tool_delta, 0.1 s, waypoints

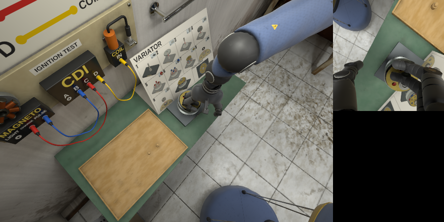R 164 656 292, 0 100 0, -97 0 26, 73, tips 0 -79 178, 15 18 160, -15 15 158. Base. Camera 750, 3 92 39, 100 -4 0

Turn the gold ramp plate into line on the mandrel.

R499500500500500506509t500502499i500509501m500513502 B500500500
